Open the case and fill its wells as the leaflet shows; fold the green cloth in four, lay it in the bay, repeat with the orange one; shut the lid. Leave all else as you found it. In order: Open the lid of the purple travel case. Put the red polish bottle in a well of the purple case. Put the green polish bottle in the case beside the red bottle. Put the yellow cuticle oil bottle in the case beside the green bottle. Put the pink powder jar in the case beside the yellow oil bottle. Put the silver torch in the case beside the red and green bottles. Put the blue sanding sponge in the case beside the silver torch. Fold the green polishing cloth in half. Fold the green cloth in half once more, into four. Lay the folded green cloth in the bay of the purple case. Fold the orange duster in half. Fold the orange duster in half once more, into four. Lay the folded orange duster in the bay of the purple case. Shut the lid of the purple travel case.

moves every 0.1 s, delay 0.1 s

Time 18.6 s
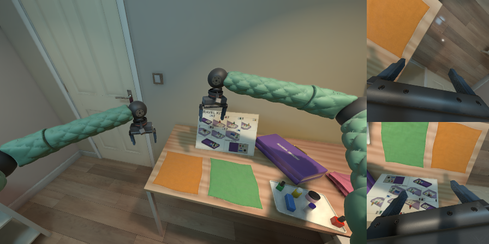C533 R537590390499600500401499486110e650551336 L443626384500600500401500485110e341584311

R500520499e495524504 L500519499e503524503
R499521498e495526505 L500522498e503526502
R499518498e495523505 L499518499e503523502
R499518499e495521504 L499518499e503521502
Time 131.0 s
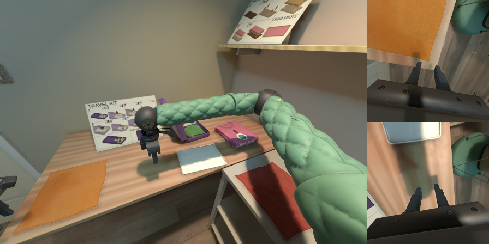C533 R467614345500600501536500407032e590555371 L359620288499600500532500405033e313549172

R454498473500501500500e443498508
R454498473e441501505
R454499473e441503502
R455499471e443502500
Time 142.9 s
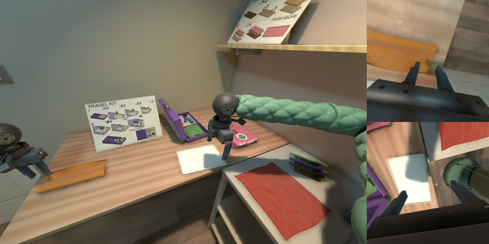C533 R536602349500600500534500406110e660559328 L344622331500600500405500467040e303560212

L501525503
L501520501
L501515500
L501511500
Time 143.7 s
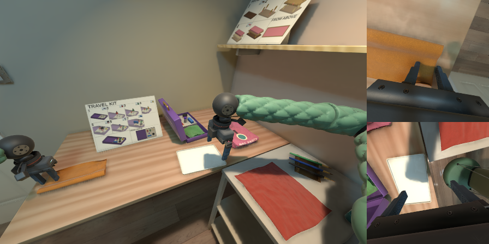C533 R536603349500600500534500406110e659559329 L344637333500600500406501466040e303562215

L503503500499500501476
L505503501
L505503501500500501490
L505503500500500501492
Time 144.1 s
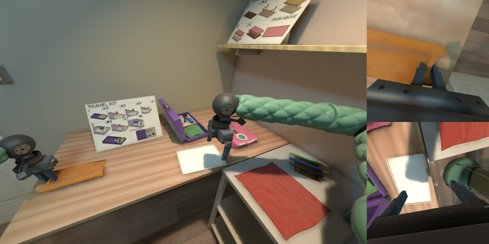C533 R536603349500600500534500406110e659559329 L345637334501600500406501466019e303563216

L507503501500500500492
L507503501500500500490
L506503500500500501493
L504503500
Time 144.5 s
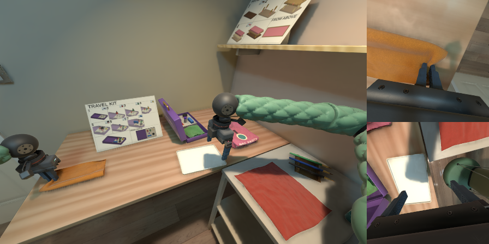C533 R536603349500600500534500406110e659559329 L347637335501600500406501466008e303563218

hold
L502503499
hold
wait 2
L502493499
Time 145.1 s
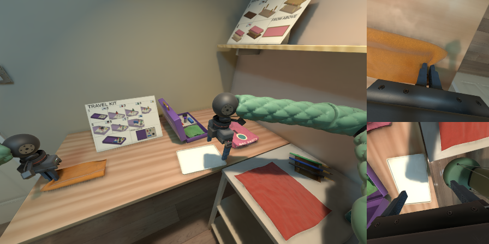C533 R536602349500600500534500406110e659559329 L348637335500600500406500466007e303563218

L503482499499500501500
L507471501498500506500
L514466504496500511500
L525468508495500514500
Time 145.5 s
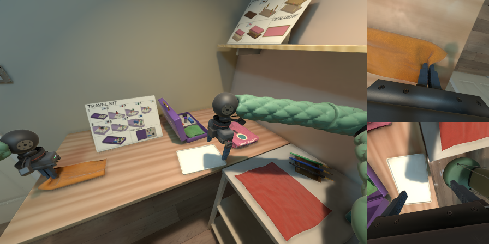C533 R536602349500600500534500406110e660559328 L349631335497600499406496466004e303563219

L535474512495500515500
L541482514495500514500
L544487515495500514500
L545494515495500513500e515512571
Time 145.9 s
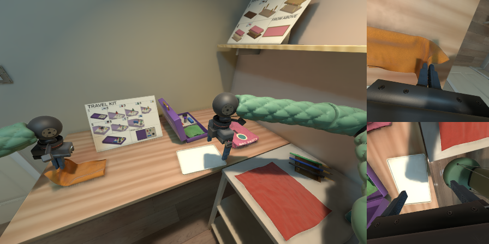C533 R536602349500600500534500406110e660559328 L362620339476597492409475467004e304567239

L546500515495500513500e520505574
L545506515495500513500e523495573
L542512514495500513500e527483572
L535518512495500514500e529473568
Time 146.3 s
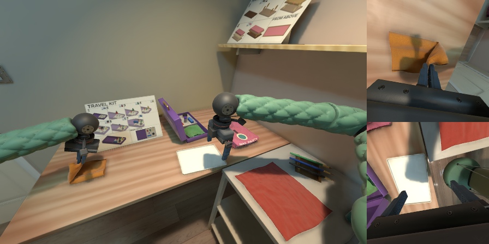C533 R536602349500600500534500406110e659559328 L381621346458590485416456470004e312568268

L526520508495500513500e529474559
Re499501502 L516517505497500511495e525480544
L509513502498500507500e519490530
L504507500499500503500e510496516
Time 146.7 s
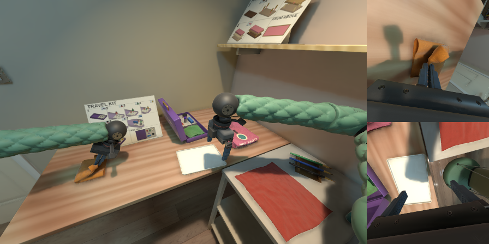C533 R536603348500600500534500406110e659559327 L392629350442579479426438473004e322557291

L501501499
L500499498500500500500
hold
hold
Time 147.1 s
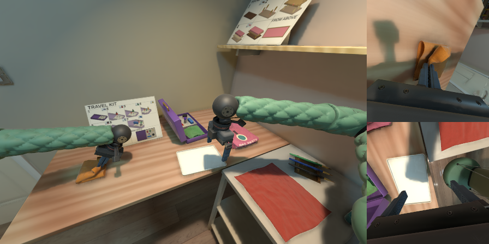C533 R536604348500600500534500406110e659559327 L393632350440577479428436474003e325557295

L500499500
hold
hold
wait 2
L499499499
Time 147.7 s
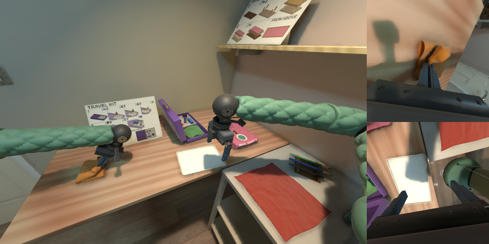C533 R536604348500600500534500406110e659559327 L394632350439577478428436474003e325557295

hold
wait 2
L500499499500500500527
hold
hold
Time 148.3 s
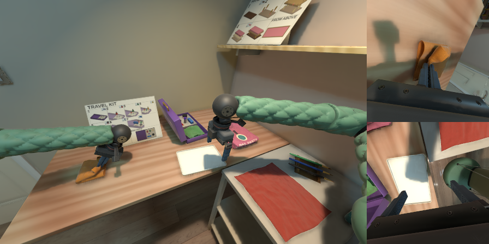C533 R536604348500600500534500406110e659559328 L393632350439577478428436474003e325557295

hold
hold
hold
L503494500e505494507
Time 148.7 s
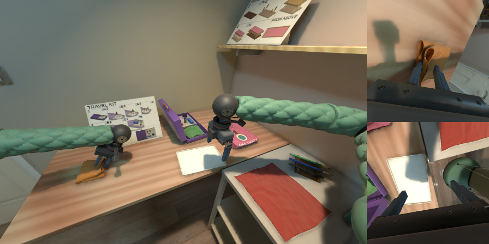C533 R536604348500600500534500406110e659559328 L393632350439577478428436474030e325557295

L508487501e509483512
L509478502501500496514e504471505
L504469500503500491500e496463490
L495466496505500487500e487462473
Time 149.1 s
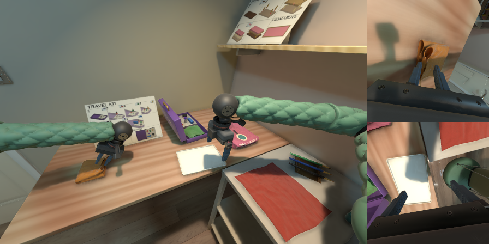C533 R536604348500600500534500406110e659559327 L396628351441578479427437474030e326550296

L486472492506500484500e479477458
L478480491506500483500e472495447
L471488489506500482500
L467496489506501483500
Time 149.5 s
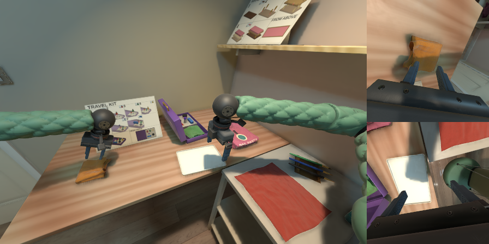C533 R536604348500600500534500406110e659559328 L391616349459590486415457470044e317540279

L465503489506500484500
L470508489505500485500
L477510491505500485500
L484510493505500486500
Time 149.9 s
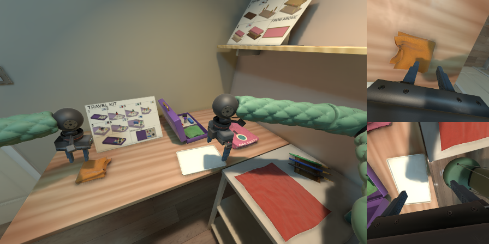C533 R536604349500600500534500406110e660559328 L377617345483598494407481468044e307548252

L489508495505500489500
L494504497503500493500
L498501498
hold
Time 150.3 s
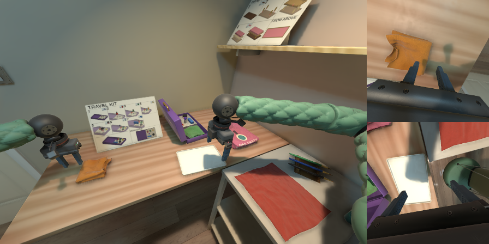C533 R536604349500600500534500406110e660559328 L372621343499600500406499467044e304553237

hold
hold
hold
hold
L502498499
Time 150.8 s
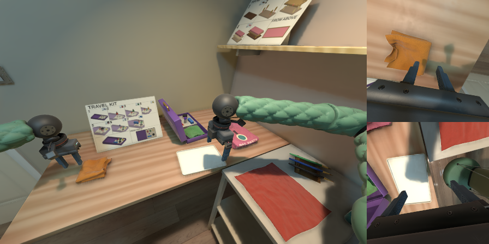C533 R536604349500600500534500406110e660559328 L371621343500600500406500467044e304553237

hold
L502498500
hold
hold
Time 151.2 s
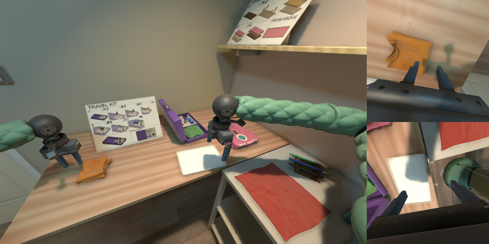C533 R536604349500600500534500406110e660559328 L372621343500600500406500467044e304553237

L504505502500503500500
L508511504500506499500
L509517506500508499500
L508518505501507500500
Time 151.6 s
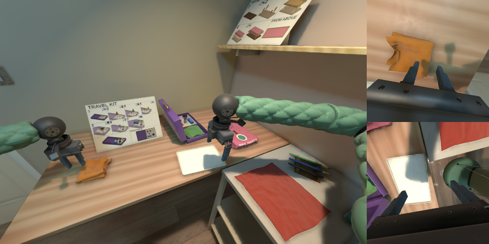C533 R536604349500600500534500406110e660559328 L373624344500600500404500471044e304553239

L506518503501504500500
L503516501500502500500
L502516500
L501515499
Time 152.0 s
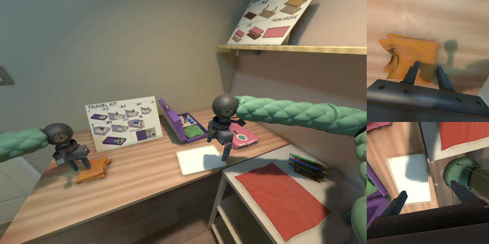C533 R536604349500600500534500406110e660559328 L375633346501600500402501478044e304555243

L501513499
L501510499
L501505499
hold
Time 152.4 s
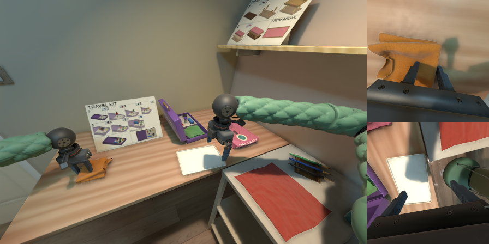C533 R536604349500600500534500406110e660559328 L375638346501600500402501478044e305556244

hold
L502502499500500501490
L503502500500500501490
L505502500500500500490
L507502500
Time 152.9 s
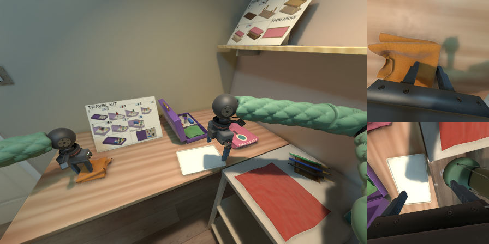C533 R536604349500600500534500406110e659559328 L376638346501600500402501478044e305557244

L508502500
L507502500499500501490
L507502500500500501490
L506502500500500501490
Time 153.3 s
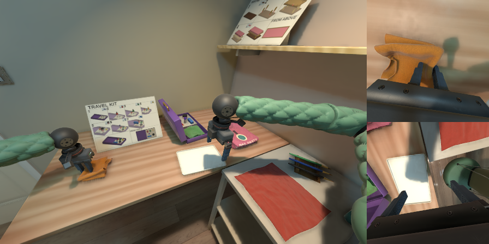C533 R536604349500600500534500406110e659559328 L378638347501600500402501478024e305556247

L505502499500500501490
L502503499499500500493
L501503499499500500493
hold
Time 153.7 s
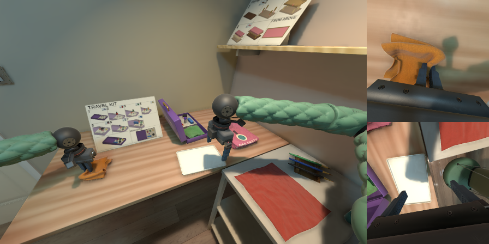C533 R536604349500600500534500406110e659559328 L380638347501600500402501478009e305556248

hold
L502493499e501496505
L504481500e501493505
L509466501e501490506
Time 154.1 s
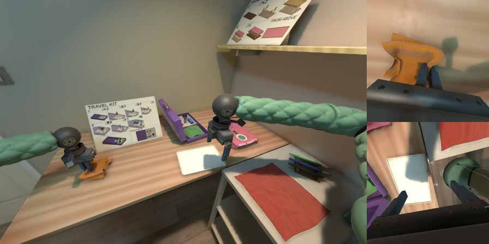C533 R536604349500600500534500406110e659559328 L380637347501600500402501478008e305556248

L513455502e502486509
L518448503
L522447504
L525450507500500500500
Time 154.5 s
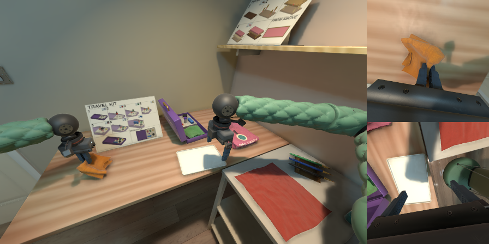C533 R536603349500600500534500406110e660559328 L385620348500600500402500478008e306550250

L528451511
L531455514e513478536
L534458517e516474540
L539462519
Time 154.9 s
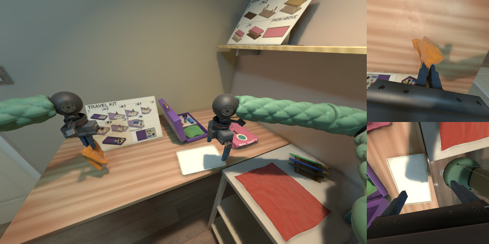C533 R536603349500600500534500406110e660559328 L396600352500600500402500478008e310543260

L542467519
L545471519
L546473519e527479547
L547474519e530478546
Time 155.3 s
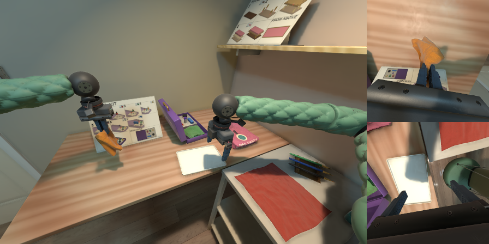C533 R536604349500600500534500406110e659559328 L411588359500600500402500478008e318533278

L546474519e531481544
L547474519e534482544
L546475519500499500500e535483542
L545476518e536483539
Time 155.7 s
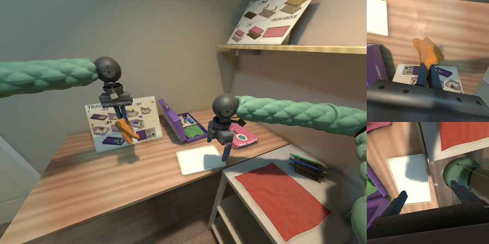C533 R536604348500600500534500406110e659559328 L431577368500600500402500478008e331524295

L545475518e538483537
L546474519e539484535
L545476519501499499500e541486534
L547476519501498499500e543486533
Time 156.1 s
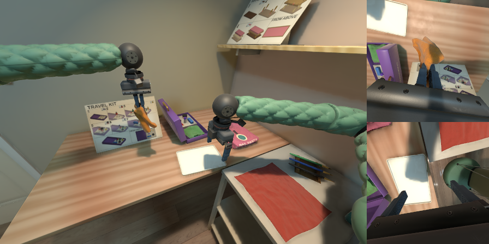C533 R536604348500600500534500406110e659559327 L450567376500600499403500477008e346515310

L547478520501496500500e545487532
L546480520500495500500e546490531
L546482520500494500500e547490529
L546485521501494499500e548492527
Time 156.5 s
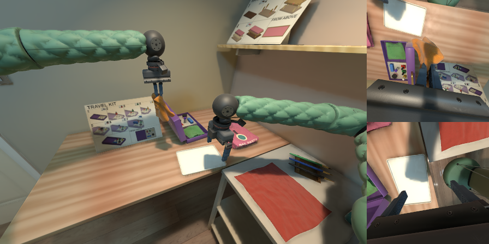C533 R536604348500600500534500406110e659559327 L471558385500600500404500473007e364508322

L547489522501493499500e550495526
L546497524501494500500e551501527
L545505526501495500500e551506527
L541516528500496499500e548512525
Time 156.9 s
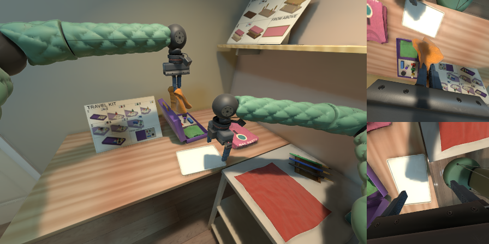C533 R535604348500600500534500406110e658559327 L494553396500600500407500463007e384504332

L537524529
L534529529501499500500
L532531529
L531532528
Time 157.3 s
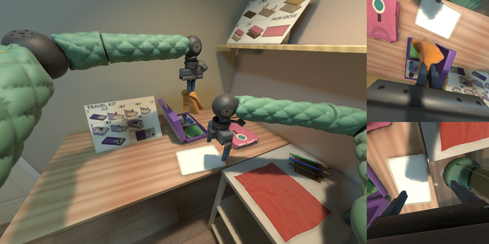C533 R535604348500600500534500406110e658559328 L511562409500600499409500459007e403509341

L531534528e547527519
L531533528e549527517
L532532528501499500500e551529515
L532534529e553533513
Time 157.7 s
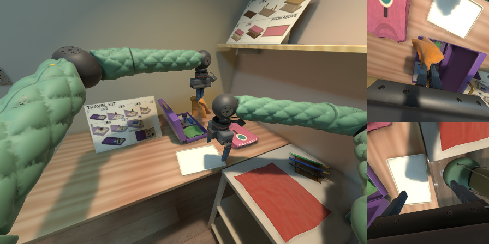C533 R535604348500600500534500406110e658559327 L524576421500600500409500459007e420518348

L528535527e551534511
L513540517e532533509
L497543505e509530507
L485540496501500499500e492525505
